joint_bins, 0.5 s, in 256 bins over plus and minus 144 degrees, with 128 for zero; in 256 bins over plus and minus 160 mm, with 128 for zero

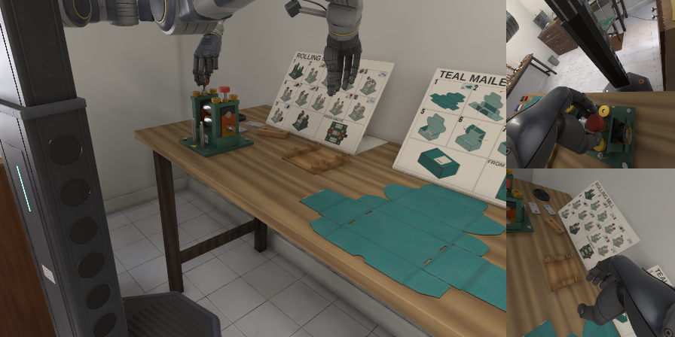R joints 106 100 -89 115 109 -51 -16, 375 -375 247, 0 0 -100, 94 35 0, 44, tips 15 17 124, 22 76 126, 4 76 126, -13 76 121, -27 78 109. L joints 24 87 -88 69 121 -104 -108, 440 96 202, 1 0 -100, 92 39 1, 33, tips 14 -23 124, 24 -71 125, 6 -71 126, -10 -43 56, -22 -42 51. Torso joints 582. Base. Camera -405 -717 411, 74 54 -41, 59 -81 0

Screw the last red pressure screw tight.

128 128 129 128 129 127 128 116 128 128 128 128 128 128 128 128 128 128 128 128 128 128 128 146 129 127 148 125 158 171 97 129 129 128 128 127 128 128 128 128 128 130 134 128 129 133 124 128 128 128
